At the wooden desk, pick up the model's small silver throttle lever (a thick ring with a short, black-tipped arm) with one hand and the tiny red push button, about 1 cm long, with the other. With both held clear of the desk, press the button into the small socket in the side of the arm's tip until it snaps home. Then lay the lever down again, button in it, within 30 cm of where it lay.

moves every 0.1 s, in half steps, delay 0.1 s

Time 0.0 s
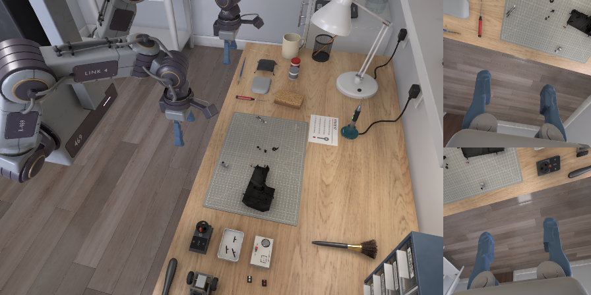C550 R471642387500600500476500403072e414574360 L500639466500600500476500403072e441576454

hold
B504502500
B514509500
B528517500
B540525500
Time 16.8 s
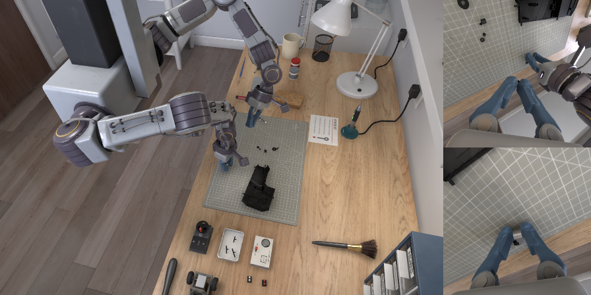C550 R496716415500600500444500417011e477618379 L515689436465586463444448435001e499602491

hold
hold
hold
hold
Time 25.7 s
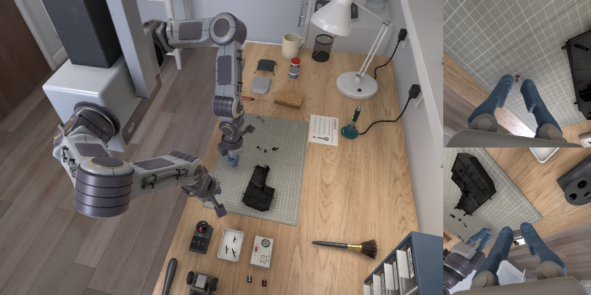C550 R487695374522593530435537433010e448603322 L501714417500600500545500411012e500613455

L502514501
L500514500
L500512500
L500510500
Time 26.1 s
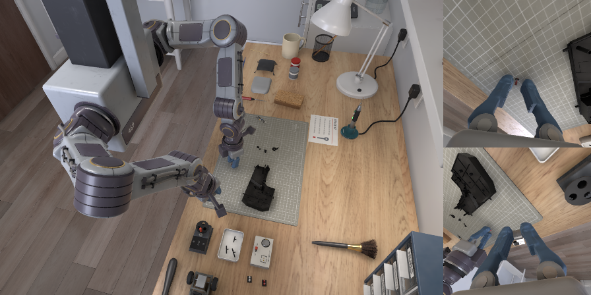C550 R487695374522593530435537433010e448603322 L501715417500600500546500411012e500614455

hold
hold
hold
L500500500500500500488
hold
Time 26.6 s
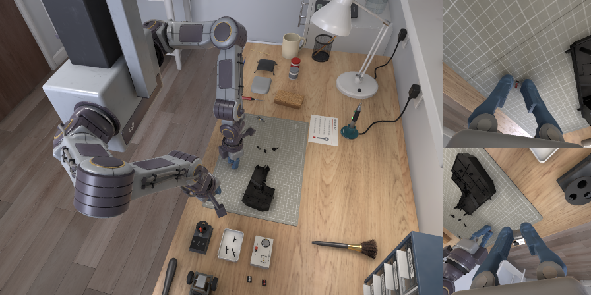C550 R487695374522593530435537433010e448603322 L501717417500600500546500411012e500615454

hold
L500502500
hold
hold
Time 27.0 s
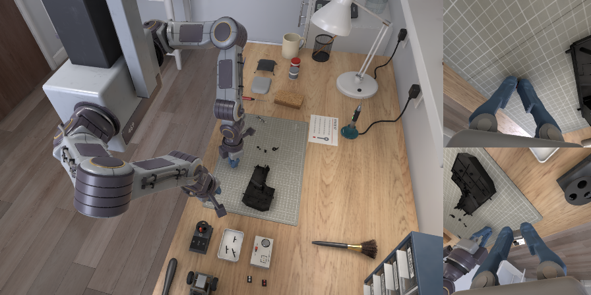C550 R487695374522593530435537433010e448603322 L501717418500600500546500411002e500615454

hold
hold
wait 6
L500498500
L500492500
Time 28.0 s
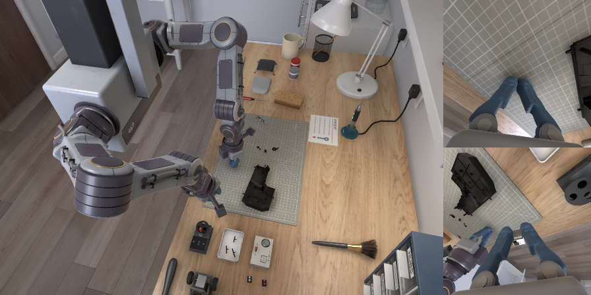C550 R487695374522593530435537433010e448603322 L501717418500600500546500411001e500615454

L500488500
hold
hold
hold
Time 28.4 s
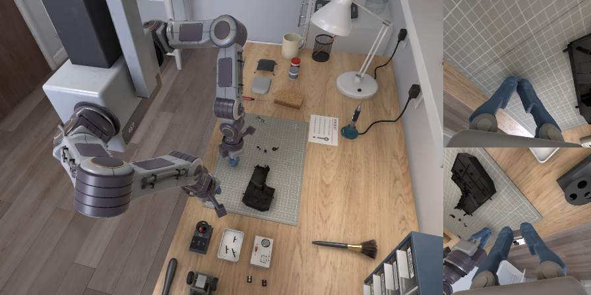C550 R487695374522593531435537433010e448603322 L501715418500600500546500411001e500614455

hold
L500492500492512502500e508500521
L500482500483526504500e510488537
L500474500478538505500e510478549
L503470499476542504500e507476552
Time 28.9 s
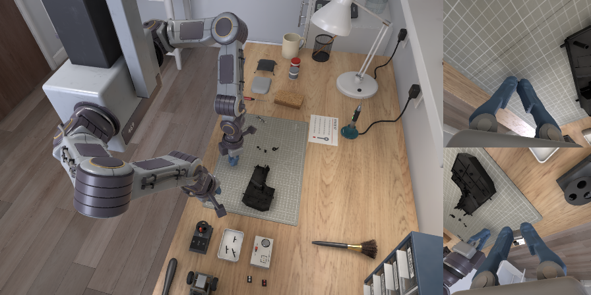C550 R487695374522593531435537433010e448603322 L501714417499600495538496408001e501614457

L503468499476542504500
R501502503501502498500 L502464501476542504500
R509504515510506495500 L503460502475542506500
R519508533522510488500 L506456502475542506500
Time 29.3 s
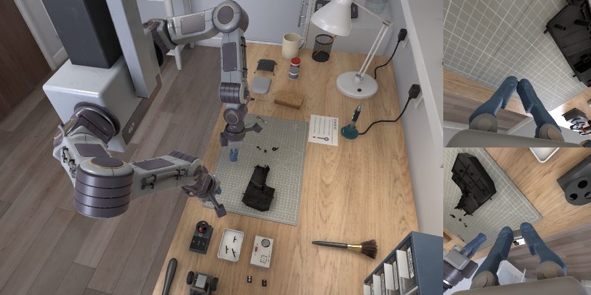C550 R487695374522592531435538434010e448604321 L501708417494598482514483402001e502609466

R528512546530514483500 L511456502475542506500
R532512554533516481500 L515456502476542504500
R536514558533516481500 L519460503476542504500
R540514563534516479500 L522462502476542504500
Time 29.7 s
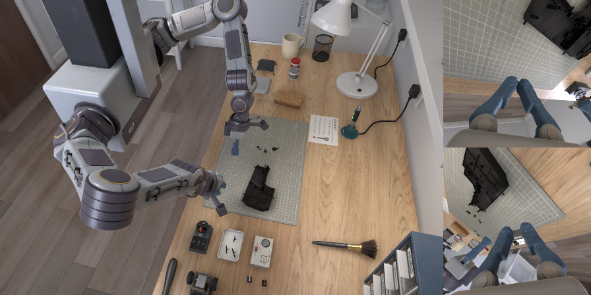C550 R492697381533584543435553446010e449610319 L503701418485595471491470405001e501606475

R543516570534516479500 L525466502475542506500
R546518577534516479500 L526470500475542506500
R547518579534516479500 L526474500475542506500
R546516581534518479500 L523478501476542504500
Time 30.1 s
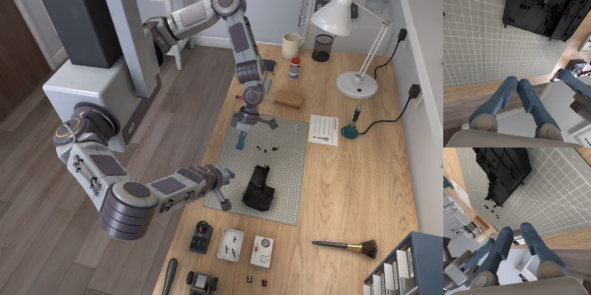C550 R499700393546571554437569463010e454620320 L507695418474589463470456415001e501605480

R540512579536518480500 L521480501476540504500
R535506576536516480500 L518482502476538504500
R529496570534516479500 L513488501483528504500
R527488562532516480500
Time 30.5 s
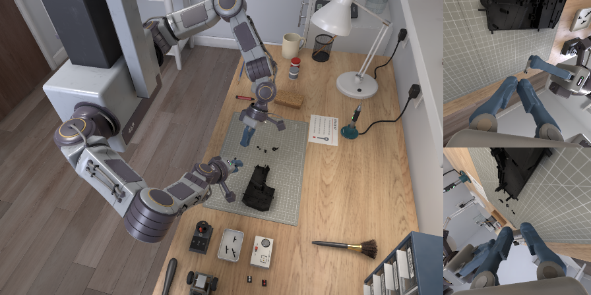C550 R506702406558554562443580484010e461634325 L511691418463583458453445431001e502606482

R527476543524512484500
R524468525
R520472510
hold
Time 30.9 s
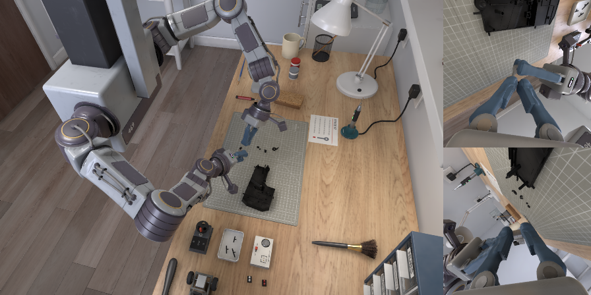C550 R510698414565541564449586498010e463642329 L511691418461582458450443435001e502607481

hold
hold
hold
R502494501
R503490502502500501500
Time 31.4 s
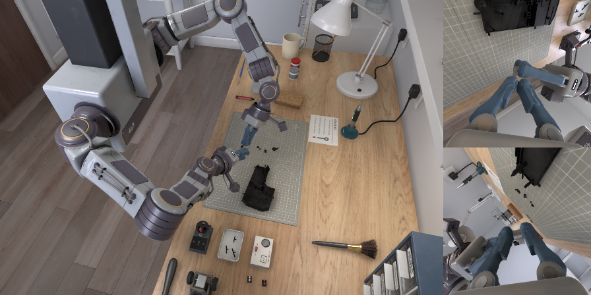C550 R511697414566540564449586498010e463641329 L511691418461582458450443435001e502607481

R505488503
R506490502
Re498502499
hold
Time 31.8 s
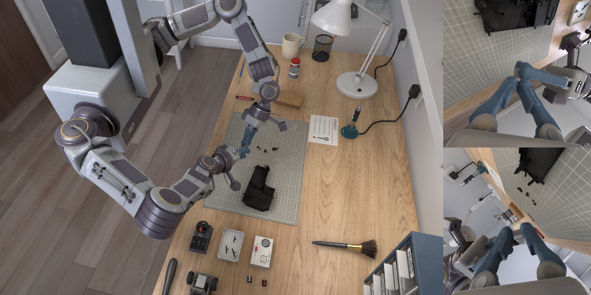C550 R512695414565540564449586498010e464640329 L511691418461582458450443435001e502607481

hold
hold
R497498501
R496496500
R494496501
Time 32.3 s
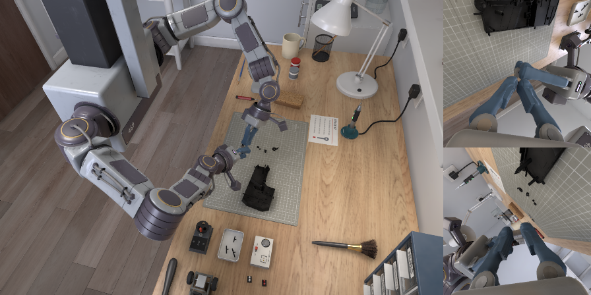C550 R512695414565540564449586498010e463640329 L511691418461582458450443435001e502607481

R494496501
R494496501502500508500
R494496501502502515500
R494498501502502523500
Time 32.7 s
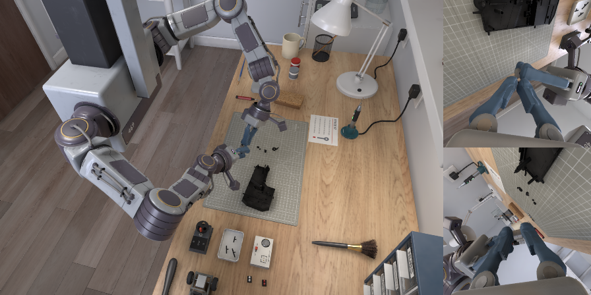C550 R511695414565541564448585498010e463640329 L511691418460582458450443435001e502607481

R496498500500500526500
R494498501500500526500
R496496500499498528500 L501502498
R496496500502500527500
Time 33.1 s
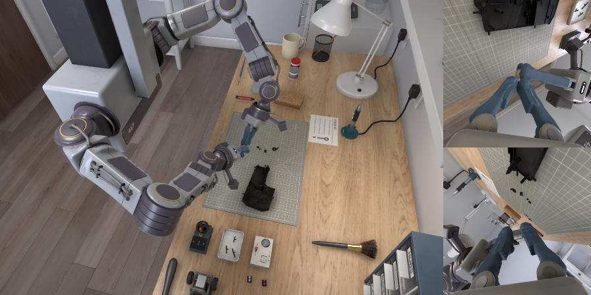C550 R510695414559550563436577499010e464635329 L511691418460582458450443435001e502607481

R497496501502500527500
R497498501502502523500
R497498501502502520500
R500498500
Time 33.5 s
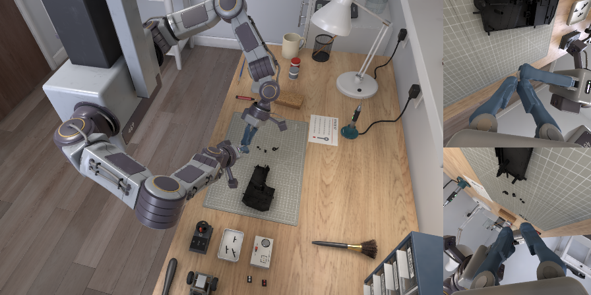C550 R510695414551558563425566499010e465630330 L511691418460582458450443435001e502607482

R502498501501500506500
R504498500500500496500
R507500500500500488500
hold
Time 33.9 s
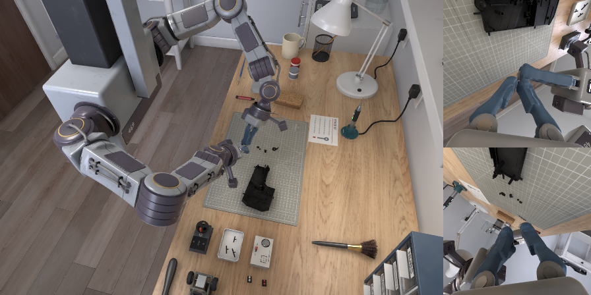C550 R510695414548561563422562500010e466629331 L511691418461582458450443435001e502607481

hold
hold
hold
R500500500
R498502499 L498502499500500500510
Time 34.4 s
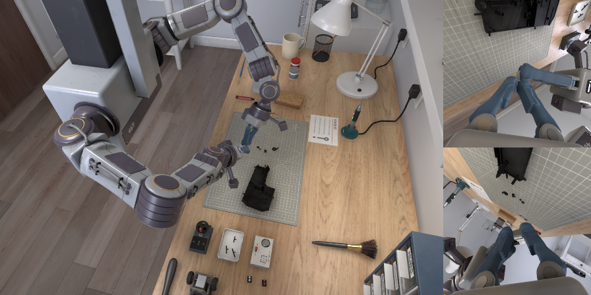C550 R510695414551559563425566499010e465630330 L511691418461582458450443435001e502607481

L498502499500500500505
hold
hold
hold
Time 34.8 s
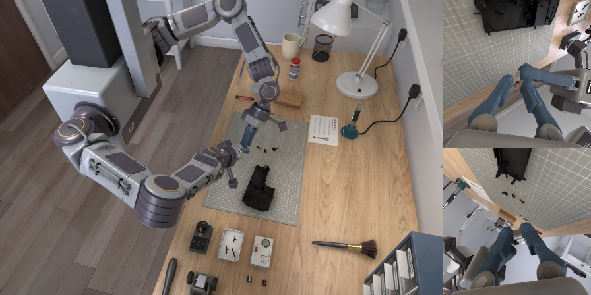C550 R510695414551558563425566500010e465630330 L511691418461582458450443435014e502607481

hold
L500498500
L502494504
L506488506499500497521
L509486508497506486500
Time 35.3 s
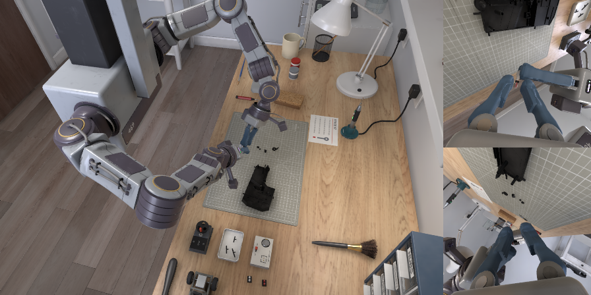C550 R510695414551558563425566500010e465630330 L511691418461582458450443435011e502607481

L510488506494514472500
L510492504492518464500
L511492502492520460500
L510492504491520459500
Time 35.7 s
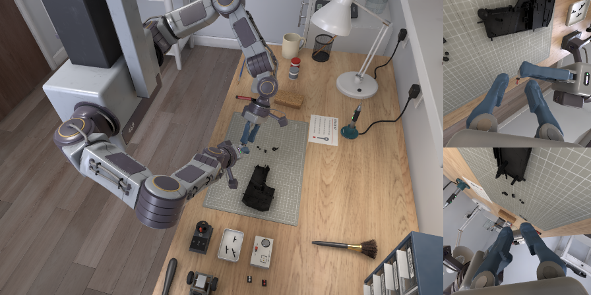C550 R510695414551558563425566500010e465630330 L513689419469585458440448439029e500603483

L506492506491520459500
L499494509491520459500
L494496510491520459500
L492498509491520459500
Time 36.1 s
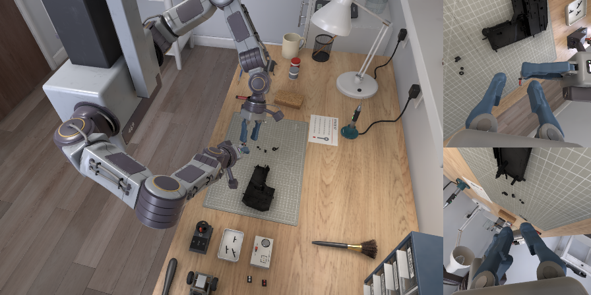C550 R510695414551558563425566500010e465630330 L514687420484588456422461450032e497597484

L491498511491520459500
L489500510492518460500e488488519
L487500509492518460500
L486502510492520460500
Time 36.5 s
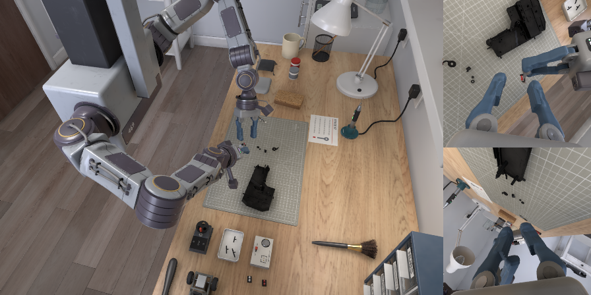C550 R510695414551558563425566500010e465630330 L512687422501588452410479462032e495594486

L487500509491520459500
L485502509491520459500
L484504507491520459500
L485506505491520459500
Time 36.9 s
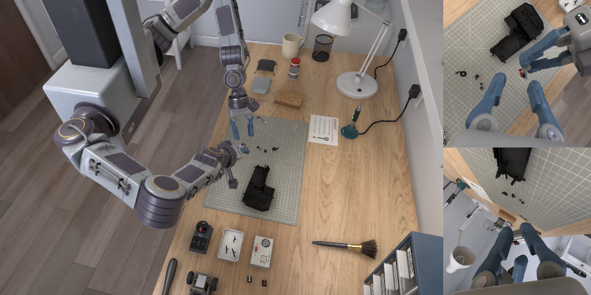C550 R510695414551558563425566500010e465630330 L510687423515583446404500473032e494593489

L486508500491520459500
L488510497491520459500
L490512494491520459500
L494512491491520459500
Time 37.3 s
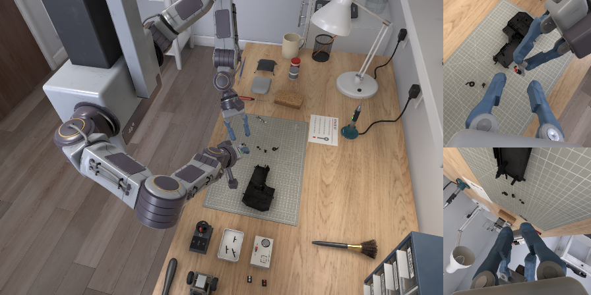C550 R510695414551558563425566500010e465630330 L508689424528575440404523484032e496597492

L499512490491518459500
L502510489491518459500
L505508489491520459500
L506506487491520459500
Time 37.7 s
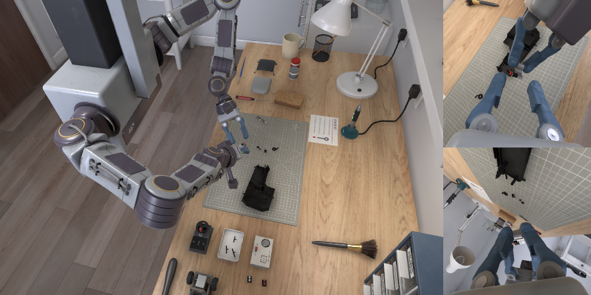C550 R510695414551558563425566500010e465630330 L507690422537563432411544493032e500608496

L507504488490518460500
L509504489492512471500
L508504491
L506504490
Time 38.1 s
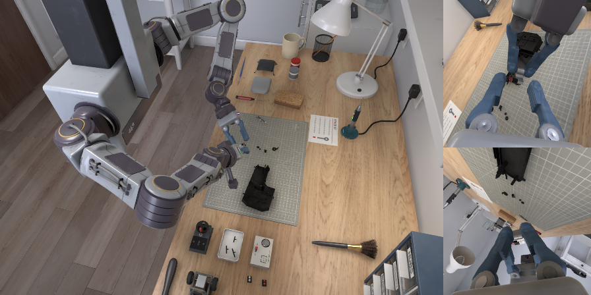C550 R510695414551558563425566500010e465630330 L508691420542553426421561499032e502620500

R500500500 L504504490
L503504492498500499500
L502502497
hold
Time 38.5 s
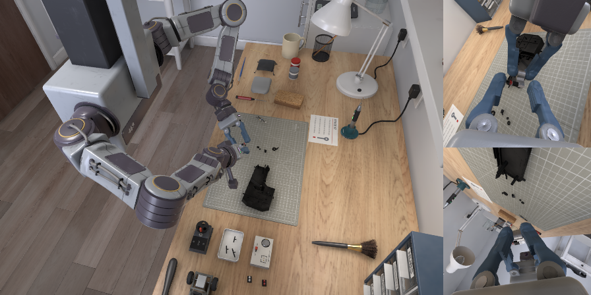C550 R510695414551558563425566500010e465630330 L509692418543550424423564499032e502622499

hold
hold
L498502499500500500468
hold
hold
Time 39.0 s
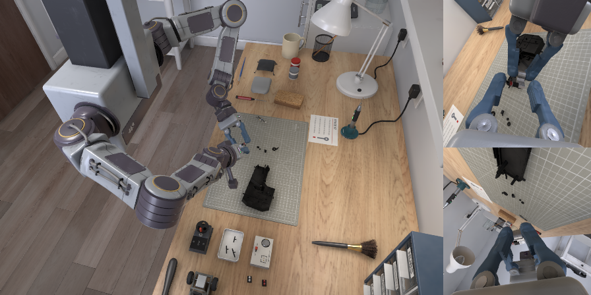C550 R510695414551558563425566500010e465630330 L509692418543549424424565499032e503622499

L500500500
hold
hold
hold
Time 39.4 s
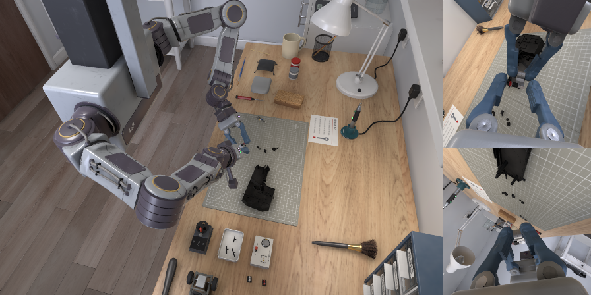C550 R510695414551558563425566500010e465630330 L509693418543549424424565499026e503622499

hold
hold
hold
hold
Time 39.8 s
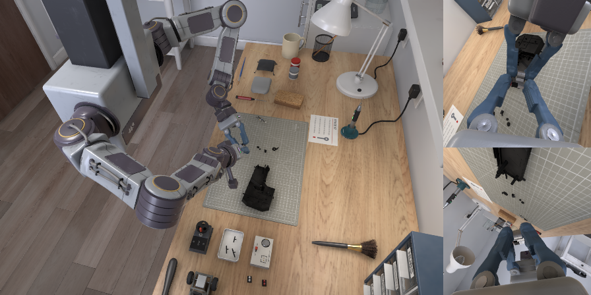C550 R510695414551558563425566500010e465630330 L509693418543549424424565499018e503622499

hold
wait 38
L500500500500500500511
hold
hold
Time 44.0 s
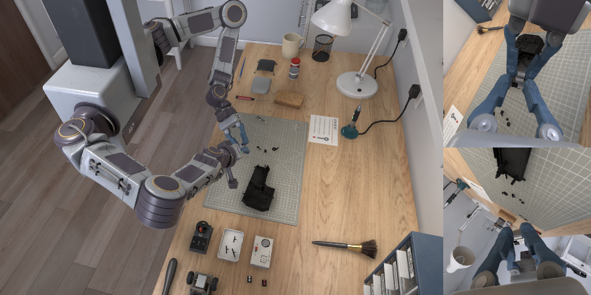C550 R510695414551558563425566500010e465630330 L509693418543549424424565499017e503622499

hold
hold
hold
hold
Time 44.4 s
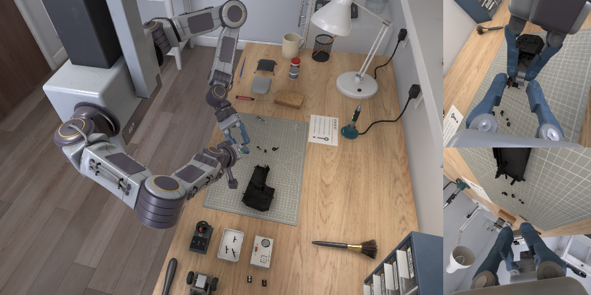C550 R510695414551558563425566500010e465630330 L509693418543549424424565499028e503622499

hold
L492490516
L487480532
L494476551
R499500502497498501500 L509480560
R493504503489492502500 L534486566
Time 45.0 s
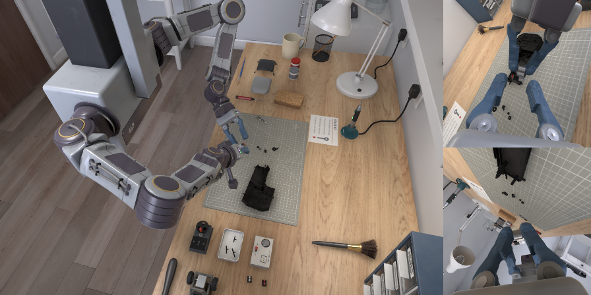C550 R510695414551558563425566500010e465630330 L507690422543549424424565499028e500621504

R486508503479484508500 L549492569
R481512504470478510500 L557496567e461472551
R479514503465476511500 L558498562e464478546
R476516504464474513500 L553500555
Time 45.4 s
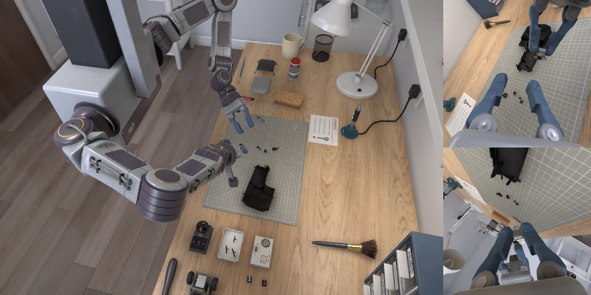C550 R508696414545565561423563489010e467626333 L514688434543549424424565499028e494615514

R473516505464474513500 L545500545
R472516503464474513500 L528500530
R470518502464476513500 L515500514
R467522503464476513500
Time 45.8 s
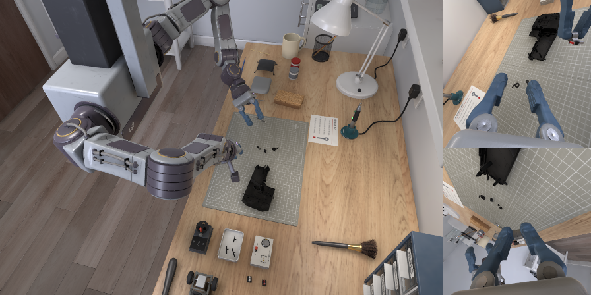C550 R504699415532579552423554465010e471619341 L522688442543549424424565499028e490613518

R469524504464476513500
R473526502464476513500
R477530502464476513500
R481532500464476513500
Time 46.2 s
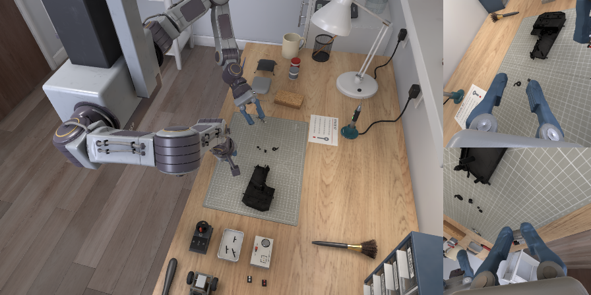C550 R499703416519591538426539445010e474614351 L523688442543549424424565499028e490613519

R487534499465474511500
R492532497465474511500
R495530497465474511500
R498528496465476511500
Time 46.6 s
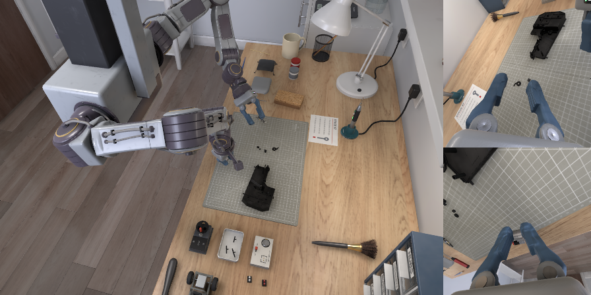C550 R496709415508598520434521428010e477614364 L522688442543549424424565499028e490613519

R498526496466478512500
R498524496476484508500
R498520499
R500518500
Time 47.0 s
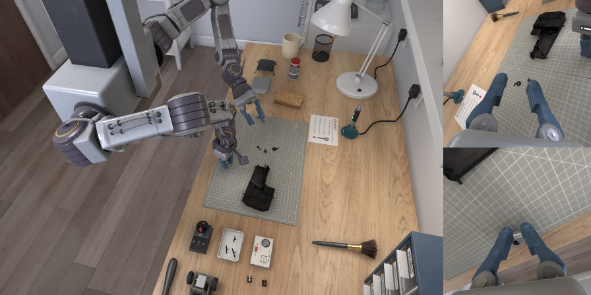C550 R496713415500600502443502418010e477616377 L522688442543549424424565499028e490613518

R500514500 L500500500
hold
hold
hold
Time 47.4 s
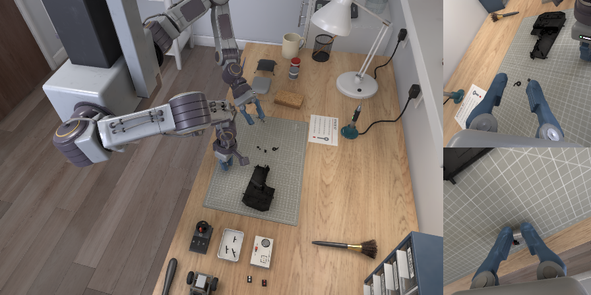C550 R496716415500600500444500417010e477618379 L522688442543549424424565499028e490613519

hold
R500500500500500500515
hold
hold
hold
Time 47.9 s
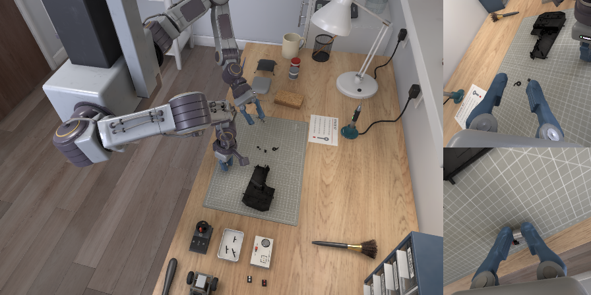C550 R496716415500600500444500417015e477618379 L522688442543549424424565499028e490613519

hold
hold
R500490500
R500470500e498484489
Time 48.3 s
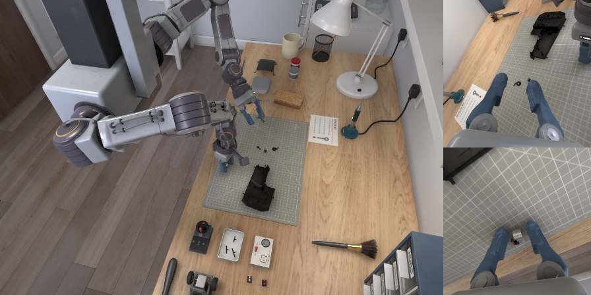C550 R496716415500600500444500417025e477618379 L522688442543549424424565499028e490613519

R501448498
R500430500
R500424500
R500428500
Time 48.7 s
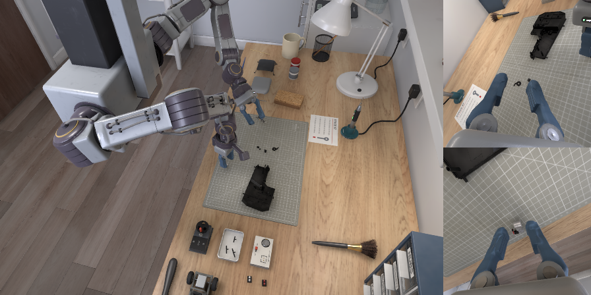C550 R496707415500600500444500417025e477613376 L523688442543549424424565499028e489613519

R500444500
R500468500
hold
hold
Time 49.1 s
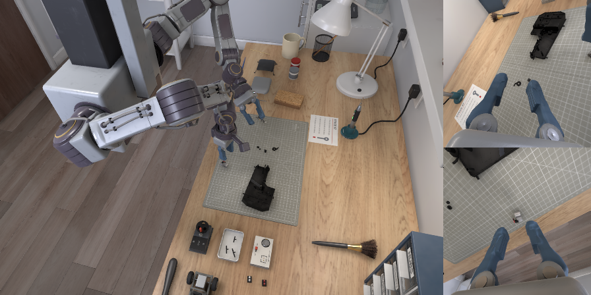C550 R496698415500600500444500417025e474606374 L523688442543549424424565499028e489613519

hold
hold
hold
hold
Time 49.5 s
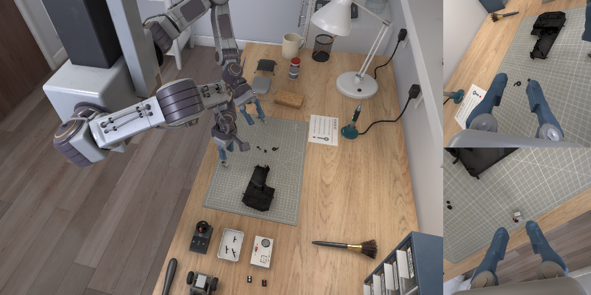C550 R496698415500600500444500417025e474606375 L522688442543549424424565499028e489613519

hold
hold
hold
hold
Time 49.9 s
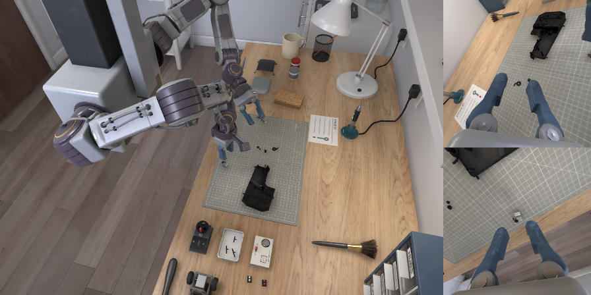C550 R496698415500600500444500417025e474606375 L522688442543549424424565499028e489613519

done
